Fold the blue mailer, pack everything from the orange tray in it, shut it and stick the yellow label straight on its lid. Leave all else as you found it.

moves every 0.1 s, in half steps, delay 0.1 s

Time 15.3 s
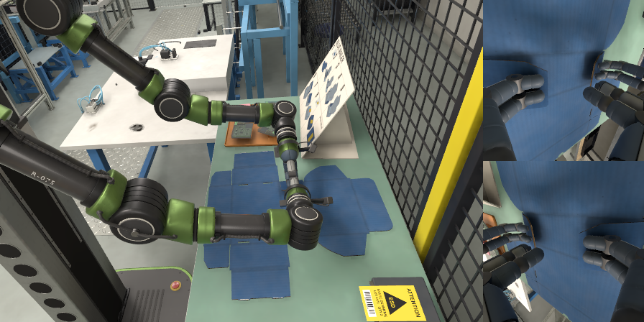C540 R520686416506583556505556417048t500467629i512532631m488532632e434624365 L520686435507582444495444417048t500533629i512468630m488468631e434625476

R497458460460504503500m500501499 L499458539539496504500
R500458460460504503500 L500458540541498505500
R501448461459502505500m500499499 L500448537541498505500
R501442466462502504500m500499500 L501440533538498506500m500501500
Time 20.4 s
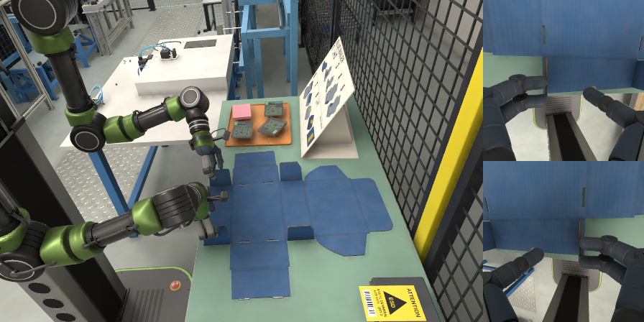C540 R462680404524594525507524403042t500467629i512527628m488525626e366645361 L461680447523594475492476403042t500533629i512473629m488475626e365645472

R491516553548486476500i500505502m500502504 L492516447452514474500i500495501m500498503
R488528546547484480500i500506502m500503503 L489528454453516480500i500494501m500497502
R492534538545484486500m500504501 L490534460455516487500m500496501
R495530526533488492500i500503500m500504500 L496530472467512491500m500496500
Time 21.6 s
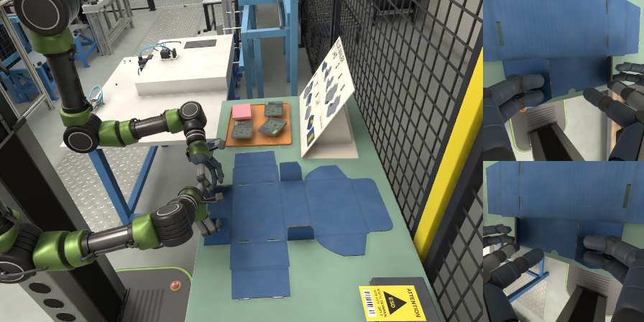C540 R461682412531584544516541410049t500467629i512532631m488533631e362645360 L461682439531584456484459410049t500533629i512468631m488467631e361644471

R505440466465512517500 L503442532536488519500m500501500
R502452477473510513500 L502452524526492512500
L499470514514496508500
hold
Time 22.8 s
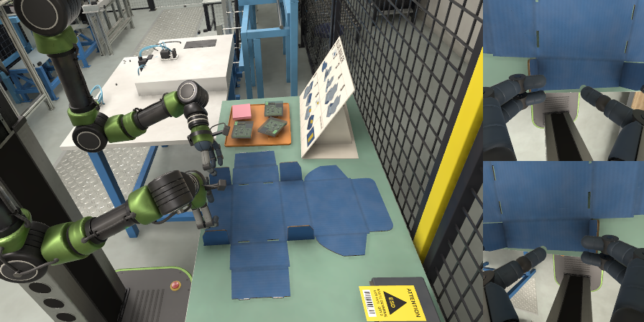C540 R462673405526594522505521402040t500471629i512529631m488528631e367645361 L464672446523595478495478403040t500529630i512472631m488471631e369645472

R473510475485508464500t500504501i500495500m500495500 L622486537514498511500t500496500i500505500m500505500
R472510474486510462500t500504501i500495500m500495500 L626484538516498512500t500496501i500505500m500505500
R472510474486510462500t500503499i500498499m500498499 L627488537516498512500t500497499i500503499m500503499
R472510474484508461500t500510495i500492497m500492497 L627496529514498511500t500489495i500508497m500508497
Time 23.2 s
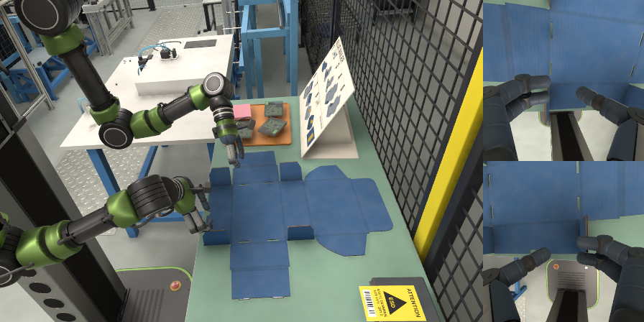C540 R459674402540590514505514401032t500475629i512524630m488524631e353643357 L480671451518597484496484401031t500524629i512476630m488476631e391644473

R476514475484508461500t500501500i500499500m500499500 L629508521514498511500t500499500i500501500m500501500
R483520475485506464500t500498502i500500501 L629518511514498511500t500502502m500500501
R494526478488506469500 L626528504513498509500
R507532483491504478500 L620538499513498509500
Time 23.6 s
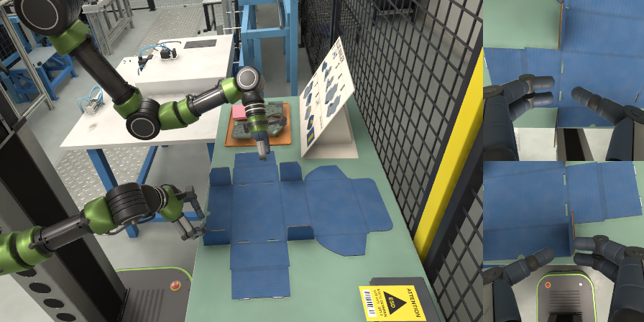C540 R456676398560580504501504400023t500480628i512520630m488520630e340638351 L503672456511599493498493400023t500520628i512480630m488480630e413638474

R519532491495504486500 L606548498511498508500
R525534496 L574556497
R527532500 L544564500
R527532500 L520568500
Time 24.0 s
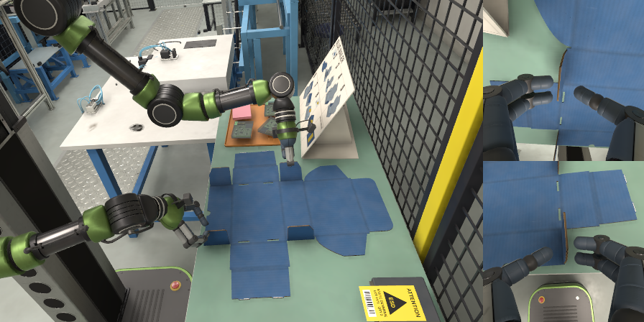C540 R458682396568574499499500400026t500478630i512521630m488521630e339638349 L520679456505600499500499400025t500522629i512479630m488480630e431627473

R523528499 L507562500
R516520499 L500544500
L498524499501500498500
hold
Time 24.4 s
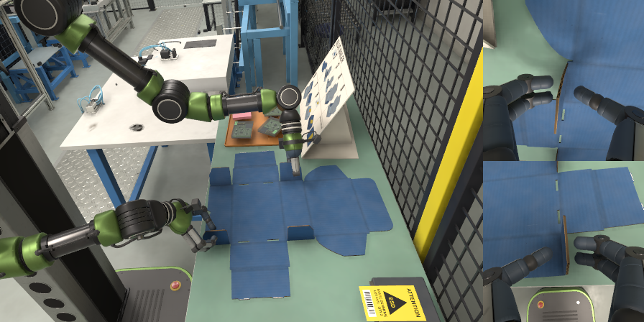C540 R462686396568573499499500400026t500478630i512521630m488521630e342639352 L523689456505600500500500400025t500522630i512479630m488480630e434625473

hold
hold
hold
R499498502t500505500i500496500m500495500 Lt500495500i500504500m500505500
hold
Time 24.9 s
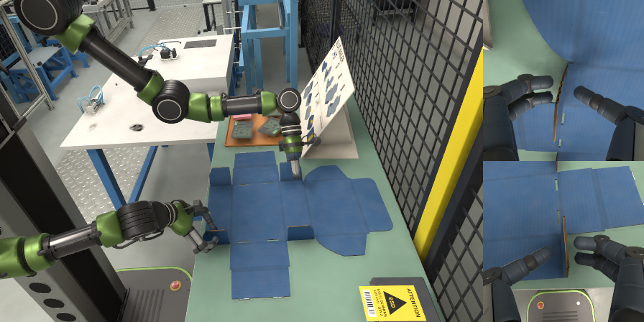C540 R463687395568573499499500400026t500478630i512521630m488521630e342639352 L523690456505600500500500400025t500522630i512479630m488480630e434625473

Rt500505500i500495500m500495500 Lt500495500i500504500m500505500
Rt500505500i500495500m500495500 Lt500495500i500504500m500505500
Rt500505500i500496500m500495500 Lt500495500i500504500m500505500
Rt500505500i500495500m500495500 Lt500495500i500504500m500505500
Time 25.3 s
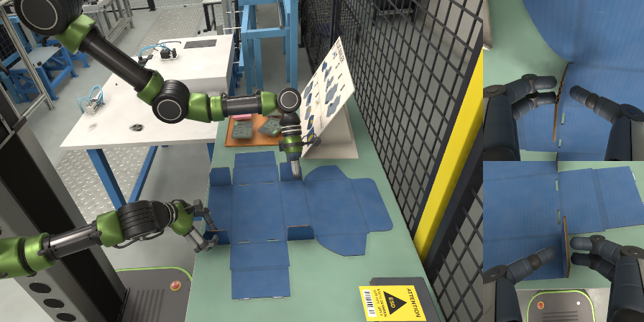C540 R463687396568573499499500400015t500484630i512516630m488515630e343639352 L523690456505600500500500400014t500516630i512484630m488485630e434625473

Rt500505500i500495500m500495500 Lt500495500i500504500m500505500
Rt500505500i500495500m500495500 Lt500495500i500504500m500505500
Rt500505500i500495500m500495500 Lt500495500i500504500m500505500
Rt500505500i500495500m500495500 Lt500498500i500504501m500501500
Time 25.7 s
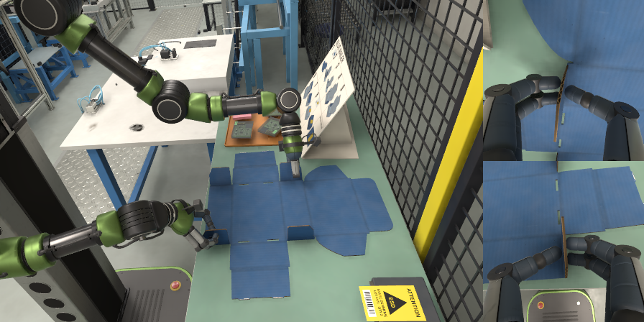C540 R463687396568573499499500400003t500490630i512510630m488509630e343639352 L523690456505600500500500400003t500509630i512489630m488491631e434625473

Rt500504497i500497498m500497498 Lt500501500i500504501m500499500
Rt500511491i500492495m500492495 Lt500497498i500500499m500502498
Rt500517485i500488491m500488491 Lt500490493i500505496m500508496
Ri500487491m500487491 Lt500484488i500510493m500513493
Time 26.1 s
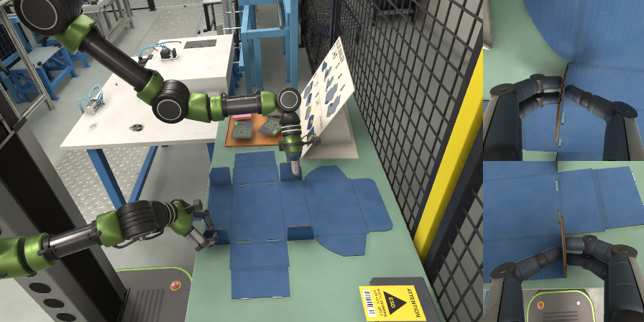C540 R463687396568573499499500400000t500492629i512508630m488507630e343639352 L523690456505600500500500400001t500509630i512491631m488491631e434625473

R500498500499500504500t500516487i500486492 L497496500500500497500t500482486i500513491m500515491
R506492502500498517500t500516488m500487492 L493490500501500486500t500484487i500513492
R513488502500498530500 L486484499499500474500t500484488
R518484503502498541500 L480482497501500466500
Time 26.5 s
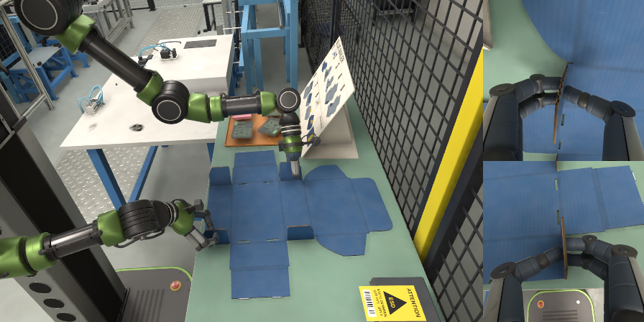C540 R463687396566575499499499400000t500493628i512508630m488507630e344640352 L523690456507600500500500400000t500506628i512492629m488492630e433626473

R520484503501500546500 L477480498500500463500
R522486504500500547500 L475482497500500460500
R525486503499500549500 L474482495500500460500
R528488503500500550500 L472484494500500460500
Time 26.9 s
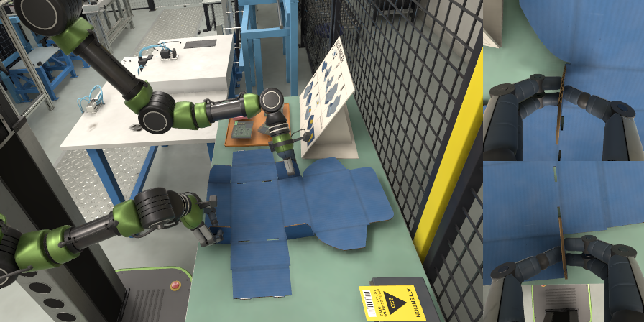C540 R466685396548588500500500400000t500493628i512508629m488508630e355643357 L521687456526597500500500400000t500506628i512492630m488492630e420634473

R529488504500500550500 L472486494498500462500
R529490504500500550500 L470488493498500462500
R531492505501500546500m500485490 L468490493498502462500
R534494505500500537500 L463492493499502464500
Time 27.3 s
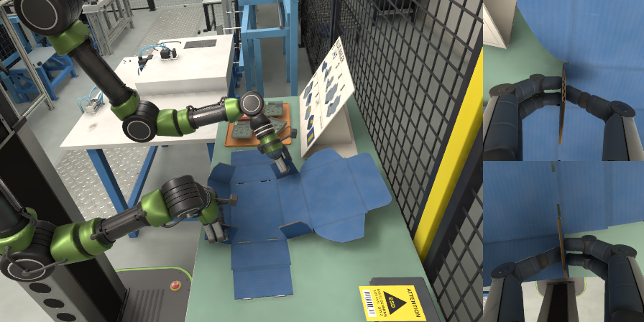C540 R469684396526596499500499400000t500493628i512507629m488508630e373646362 L518685456543590500500500400000t500506628i512491630m488492630e406640473

R534496505501502526500 L463492493500502470500t500484488i500514490
R525496503 L472496494
R515496503502502507500
hold
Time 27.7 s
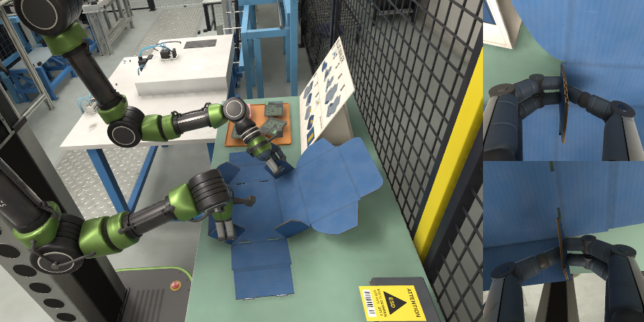C540 R473684396506600499500499400000t500493628i512507630m488509629e386645364 L514683456560580500500500400000t500506629i512491630m488492631e394644473

L490500493498502499500
R504498505 L492500494
hold
hold
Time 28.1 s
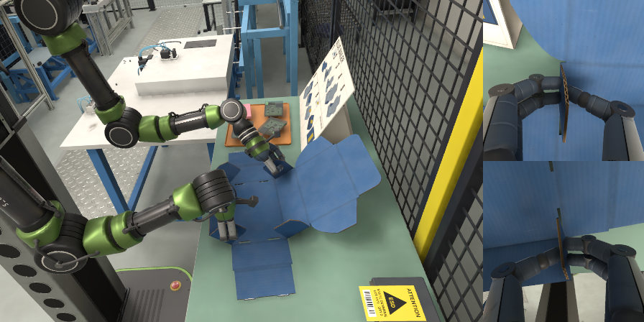C540 R474684396504600499500499400000t500494628i512507630m488510629e388645364 L513683456561579501500500400000t500506629i512491630m488491631e393644473

R509500504501494496500t500514490i500488492m500485493 L487498501499496504500t500485488i500513491m500514491
R516504502502490494500t500511493i500491494m500487495 L482498504500490507500t500488491i500511493m500512493
R523508502501492498500t500509494i500492495m500489495 L472498501t500490493i500510494m500510494
R530512503501498506500t500508495i500493495m500490496 L465500497499498504500t500491494i500508495m500509495
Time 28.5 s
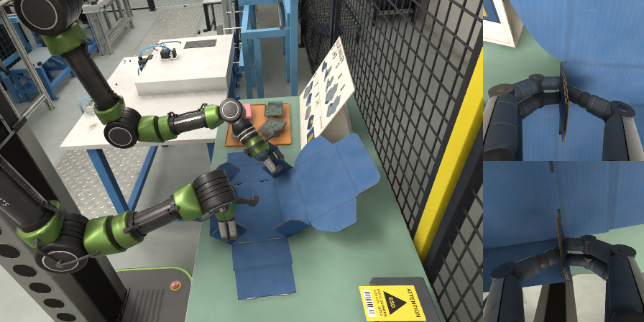C540 R474684396505600499503499400000t500493628i512507630m488510630e388645365 L513683456560580502503500400000t500507629i512491630m488491631e392644473

R535518503502502511500t500507496i500494496m500491496 L462504492t500492495
R535520503502504514500t500506497m500491497 L460508490499506502500t500492495i500508496m500509496
R532524504501506516500i500495496 L461514489499506502500t500492494
R529526504501506516500t500505498i500495497 L461518489499508502500t500492494i500508496m500508496
